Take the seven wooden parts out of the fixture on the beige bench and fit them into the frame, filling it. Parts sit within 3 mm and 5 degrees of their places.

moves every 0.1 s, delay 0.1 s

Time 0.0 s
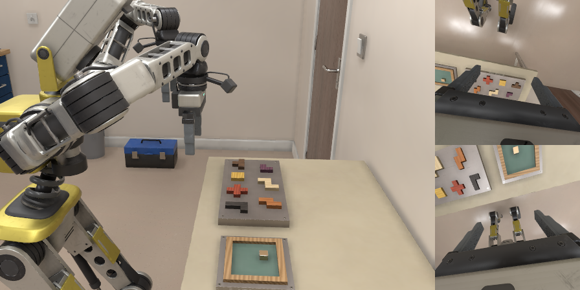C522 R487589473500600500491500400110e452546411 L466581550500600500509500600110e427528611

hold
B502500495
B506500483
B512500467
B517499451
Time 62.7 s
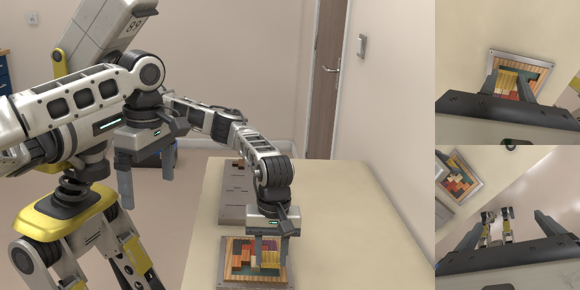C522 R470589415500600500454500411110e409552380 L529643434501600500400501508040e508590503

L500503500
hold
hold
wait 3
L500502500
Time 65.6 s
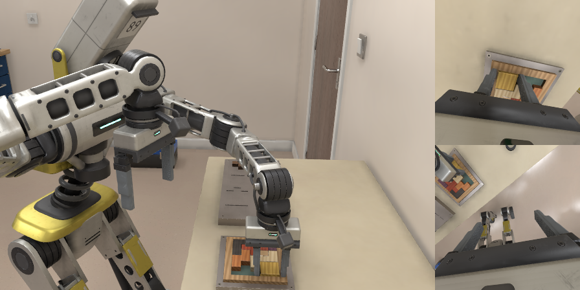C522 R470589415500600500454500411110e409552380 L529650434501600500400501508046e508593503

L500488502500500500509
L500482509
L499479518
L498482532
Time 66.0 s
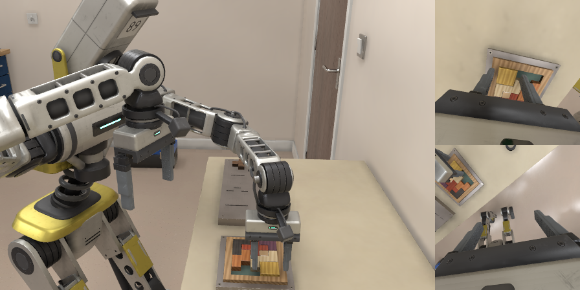C522 R470589415500600500454500411110e409552380 L529645436501600500400501508055e509591505

L497488543
L497494551
L496498554
L496500555
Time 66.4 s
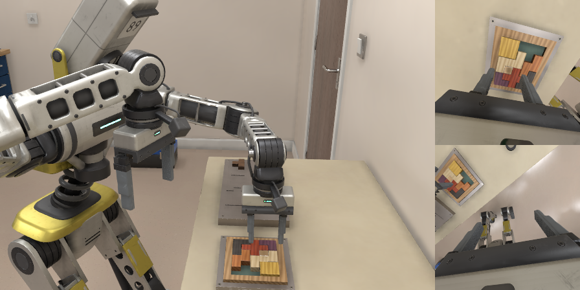C522 R470589415500600500454500411110e409552380 L528639453501600500400501508055e518591524

L496501555
L497501555
L496501554
L496501554
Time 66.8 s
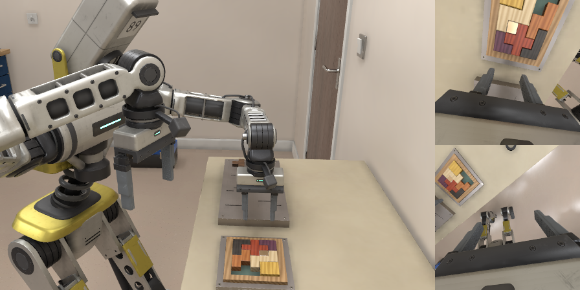C522 R470589415500600500454500411110e409552380 L526639476501600500400501508055e521592548

L496501555
L497501555
L497500555
L496500554
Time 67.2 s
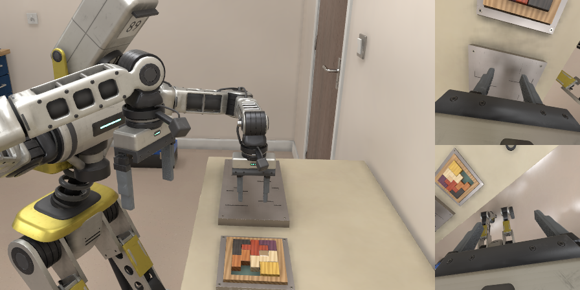C522 R470589415500600500454500411110e409552380 L525639500501600500400501508055e517592571

L496501554
L497500554
L496500554
L496500554
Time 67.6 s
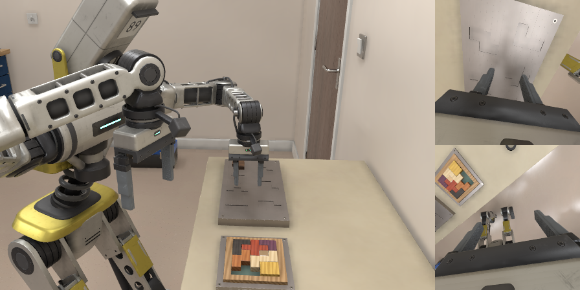C522 R470589415500600500454500411110e409552380 L523639523501600500400501508055e505589593

L496500554
L497500554
L497500554
L496501552
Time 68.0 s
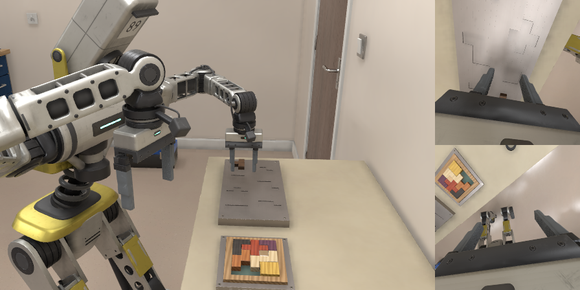C522 R470589415500600500454500411110e409552380 L521639546501600500400501508055e486581610

L496501549
L498502541e467490511
L498503532e475494507
L499505520e485496504
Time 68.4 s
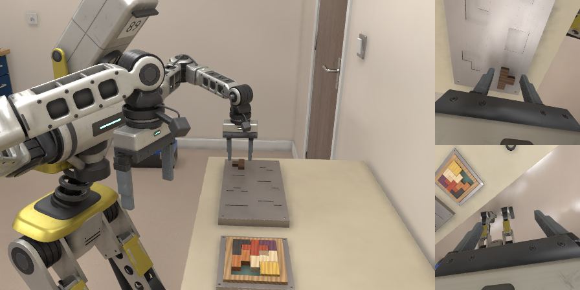C522 R470589415500600500454500411110e409552380 L519640567500600500400500508055e468574617

L499505511e494498501
L501504505
L500504502
hold
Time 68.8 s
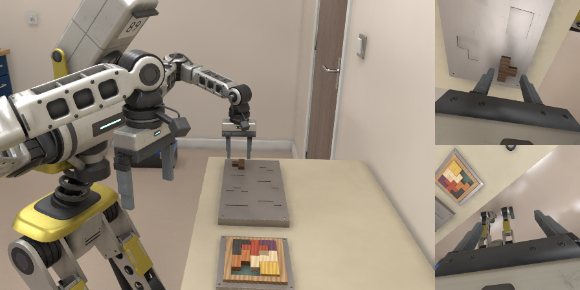C522 R470589415500600500454500411110e409552380 L519642573500600500400500508055e464573618

L500501499
hold
hold
hold
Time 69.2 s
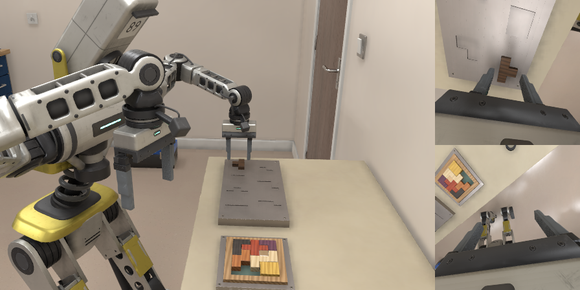C522 R470589415500600500454500411110e409552380 L519642573500600500400500508055e464573618

L500502500
L500505499
L500507499
L500507499
L500506500
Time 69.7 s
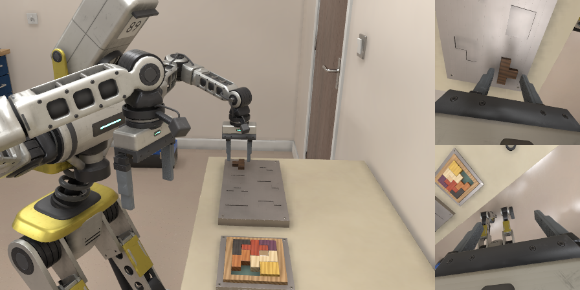C522 R470589415500600500454500411110e409552380 L519644573500600500400500508055e465574618

L500505500
L500504500
hold
L500501500
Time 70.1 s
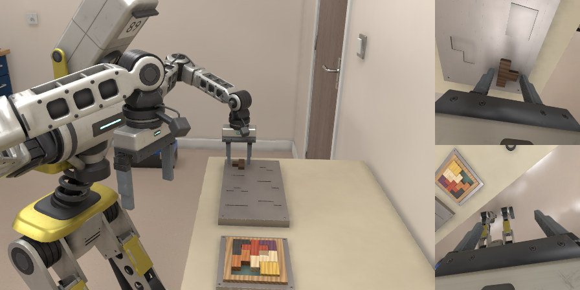C522 R470589415500600500454500411110e409552380 L519646573500600500400500508055e465574617

L500500500500500500477
hold
L500500500
hold
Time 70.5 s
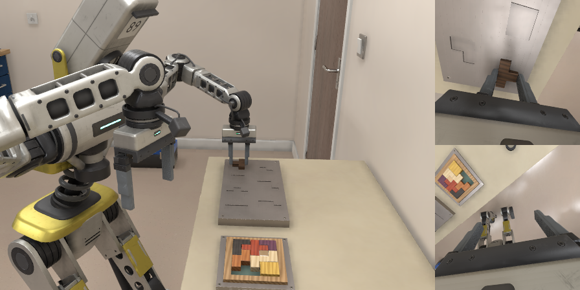C522 R470589415500600500454500411110e409552380 L519647573500600500400500508041e465574617

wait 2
L500494500
L500488498
L500483491500503500500
L500481482500506500500
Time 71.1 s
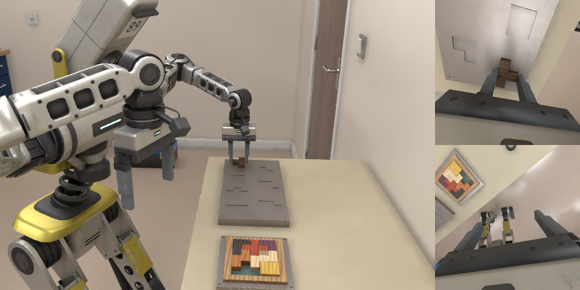C522 R470589415500600500454500411110e409552380 L519644572500600500400500508041e465573618

L499485469500510500500
L499491458500514500500
L499497451500517500500
L498500448500518500500
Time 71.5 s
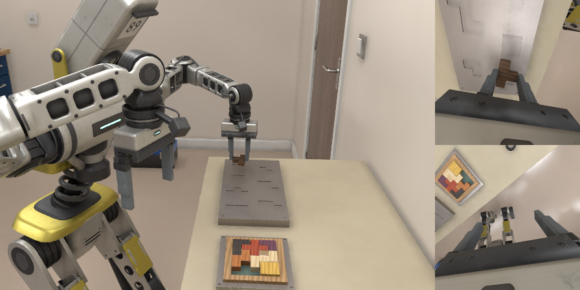C522 R470589415500600500454500411110e409552380 L519638560501600500402501522041e473576615

L498500447500517500500
L499500447500517500500
L499500447500518500500e545514464
L498500447499518500500e541513459
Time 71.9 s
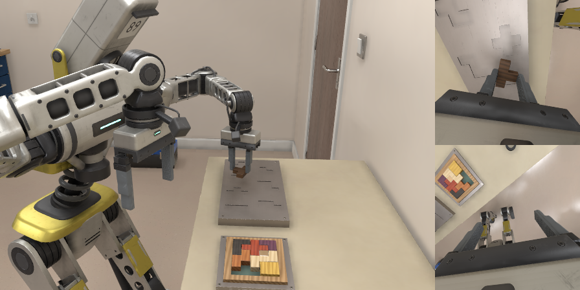C522 R470589415500600500454500411110e409552380 L519638537501600501412500547041e493585605

L499499447499518500500e537513457
L498501448500518501500e534512453
L499500448500517500500
L499500447500517499500
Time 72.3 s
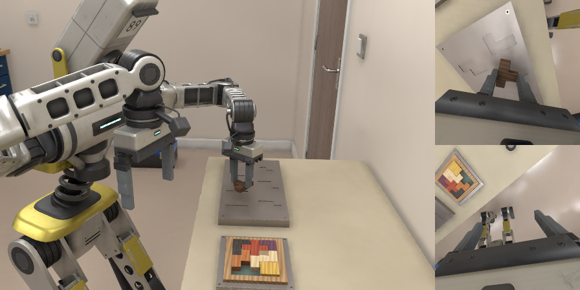C522 R470589415500600500454500411110e409552380 L518638515500600500427500569041e510590586

L498500447499518499500
L498500447499518500500
L499500448499517500500
L499500448500517500500
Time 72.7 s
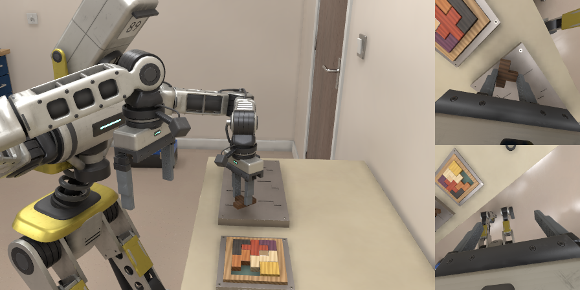C522 R470589415500600500454500411110e409552380 L517638492500600500448500585041e519593563

L498500448500518500500
L498499447499518500500
L499500447499518500500
L499500448499517499500
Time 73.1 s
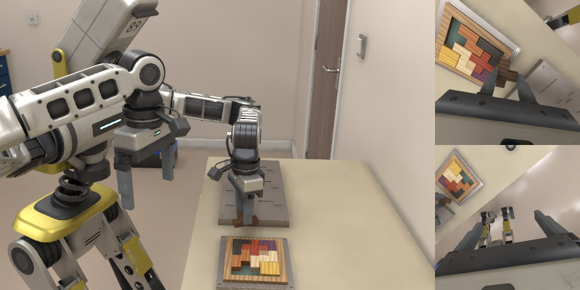C522 R470589415500600500454500411110e409552380 L517638469500600500472500596041e521593540

L499501450499517499500
L499502454499516500500
L499505462500513500500
L500507471500509499500
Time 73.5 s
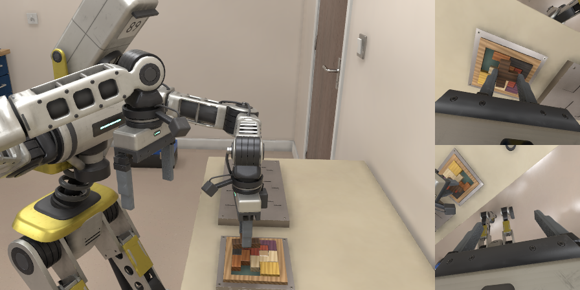C522 R470589415500600500454500411110e409552380 L516638447500600500497500600041e517591519

L500508483499506499500
L501508492499503500500
L501507497
L500506499
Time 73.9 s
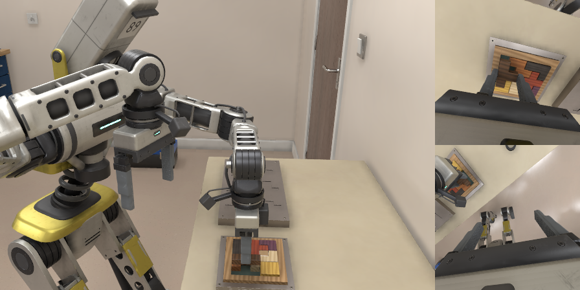C522 R470589415500600500454500411110e409552380 L516642439501600500507500600041e513591511

L500504500
L500503501
hold
hold
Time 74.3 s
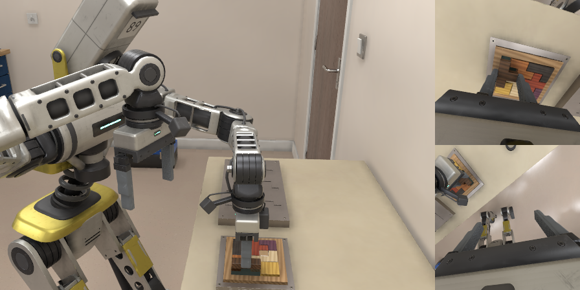C522 R470589415500600500454500411110e409552380 L516643439500600500507500600041e513592511

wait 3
L500502499
L499504499
L499505499
L500504500
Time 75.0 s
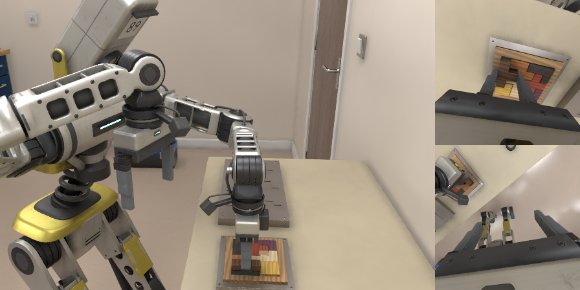C522 R470589415500600500454500411110e409552380 L516644439500600500507500600041e512592510

L500504500
L500503500
L501503501
hold
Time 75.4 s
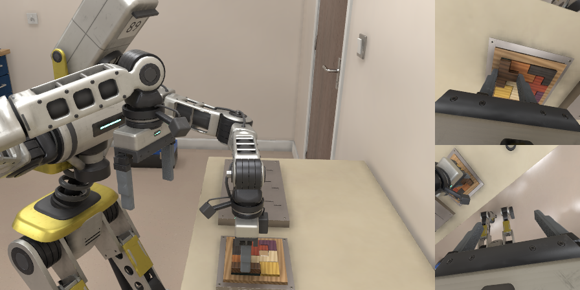C522 R470589415500600500454500411110e409552380 L516646438500600500507500600041e512593510

L501503501
L500504500
L500504500
L500503499
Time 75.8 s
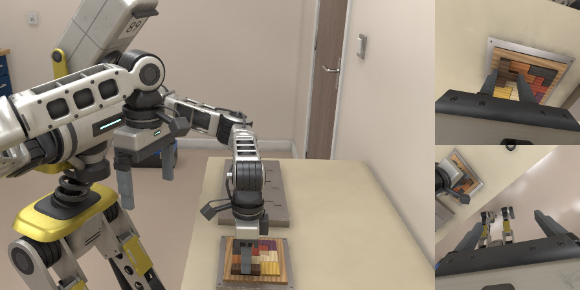C522 R470589415500600500454500411110e409552380 L516647439500600500507500600041e512594511

L499502500
L499501500
hold
hold
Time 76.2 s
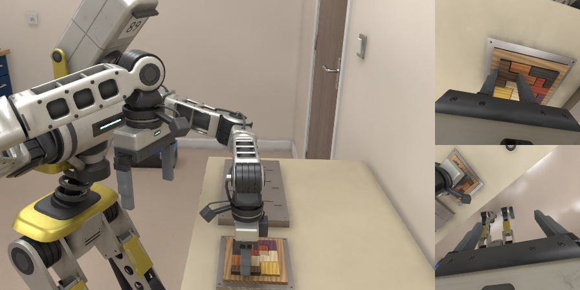C522 R470589415500600500454500411110e409552380 L516648439500600500507500600041e512594511

L500501500500500500510
L500501500500500500505
hold
hold
L500497500
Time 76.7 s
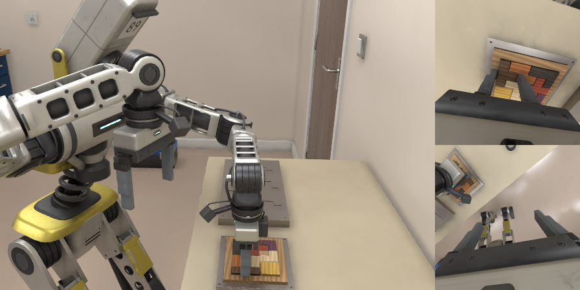C522 R470589415500600500454500411110e409552380 L516648439500600500507500600046e512594511

L500492500
L500484500500500500540
L501476500500500500540
L500468500500500500540
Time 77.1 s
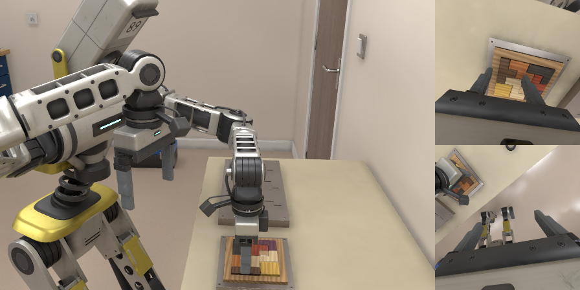C522 R470589415500600500454500411110e409552380 L516644439500600500507500600078e512592511

L500462500500500500524
L500462500
L500468500
L500476500
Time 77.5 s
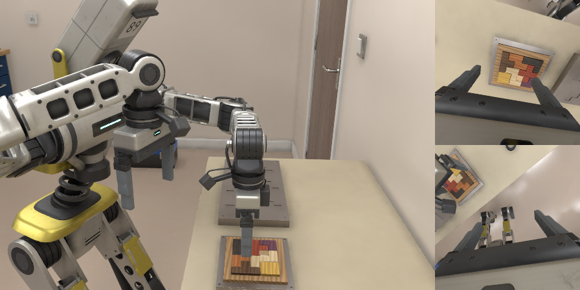C522 R470589415500600500454500411110e409552380 L516628439501600500507500600110e513585510

L500485499
L499492499
hold
L500499500
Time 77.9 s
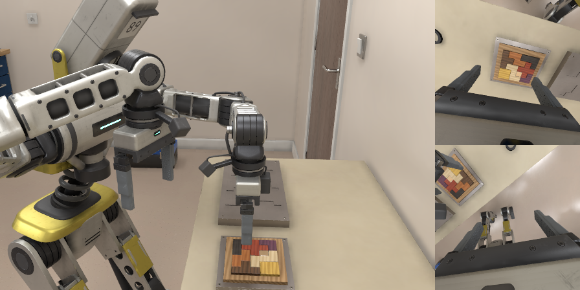C522 R470589415500600500454500411110e409552380 L516622439500600500507500600110e513581509

hold
hold
hold
hold
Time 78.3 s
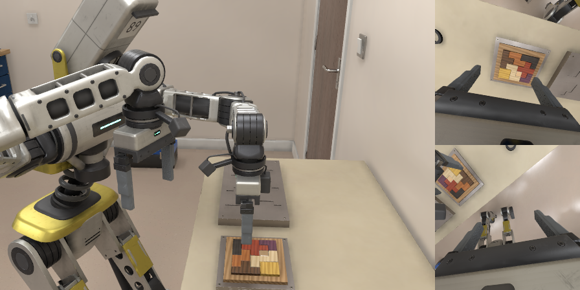C522 R470589415500600500454500411110e409552380 L516622439500600500507500600110e513580509

hold
hold
hold
